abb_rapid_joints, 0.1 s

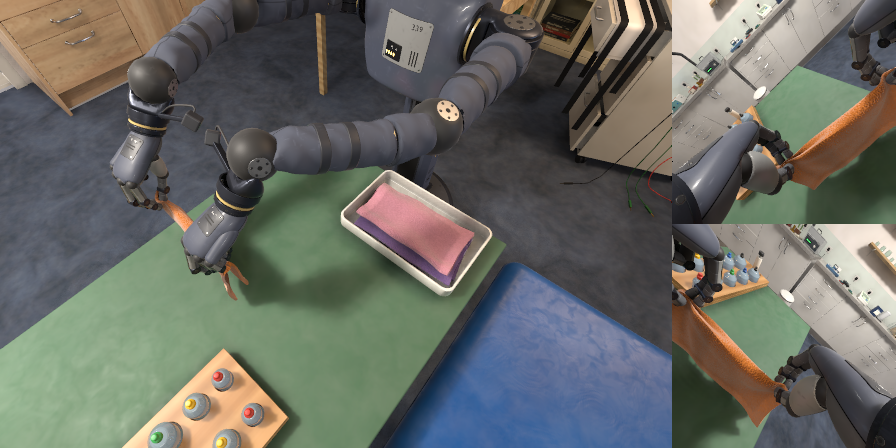R joints 97 13 -95 42 83 -58 24, 779 -113 151, 2 1 -100, 99 15 2, 2, tips 16 41 123, 23 59 125, 7 57 125, -10 43 56, -22 42 51. L joints 90 7 -70 37 60 -66 21, 783 85 152, 2 0 -100, -99 15 -2, 5, tips 16 -40 122, 24 -61 124, 6 -59 124, -10 -43 56, -22 -42 51. Torso joints 544. Base. Camera 855 425 679, -41 -37 -83, -66 75 0
T_ROB_R: MoveAbsJ [97.3,12.6,-94.8,41.7,82.6,-57.8,24.2], vmax, fine, tool0;
T_ROB_R: g_MoveTo 1.9;
T_ROB_R: Set_thumb [16.4,41.1,122.8];
T_ROB_R: Set_index [23.3,59.1,125.1];
T_ROB_R: Set_middle [6.6,56.9,124.9];
T_ROB_R: Set_ring [-10.2,43.3,55.8];
T_ROB_R: Set_little [-22.1,41.9,50.9];
T_ROB_L: MoveAbsJ [89.6,6.5,-69.9,36.6,60.4,-65.6,21.0], vmax, fine, tool0;
T_ROB_L: g_MoveTo 5.0;
T_ROB_L: Set_thumb [16.2,-40.0,122.4];
T_ROB_L: Set_index [23.8,-60.8,124.3];
T_ROB_L: Set_middle [6.4,-59.2,124.1];
T_ROB_L: Set_ring [-10.0,-43.1,55.9];
T_ROB_L: Set_little [-21.8,-41.8,50.9];
Set_torso [543.9];
Set_base [0.0,0.0,0.0];

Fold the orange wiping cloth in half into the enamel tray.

T_ROB_R: MoveAbsJ [98.8,13.2,-94.8,45.6,81.8,-59.4,27.2], vmax, fine, tool0;
T_ROB_R: g_MoveTo 0.5;
T_ROB_R: Set_thumb [16.2,50.2,119.5];
T_ROB_R: Set_index [22.2,54.1,123.6];
T_ROB_R: Set_middle [6.2,51.4,122.6];
T_ROB_R: Set_ring [-10.4,42.7,56.1];
T_ROB_R: Set_little [-21.7,41.9,51.0];
T_ROB_L: MoveAbsJ [89.7,10.7,-69.6,43.8,60.0,-68.5,23.9], vmax, fine, tool0;
T_ROB_L: g_MoveTo 0.0;
T_ROB_L: Set_thumb [15.9,-48.0,119.4];
T_ROB_L: Set_index [22.7,-56.6,123.2];
T_ROB_L: Set_middle [6.1,-55.0,122.4];
T_ROB_L: Set_ring [-10.1,-43.4,55.7];
T_ROB_L: Set_little [-21.2,-41.0,51.5];
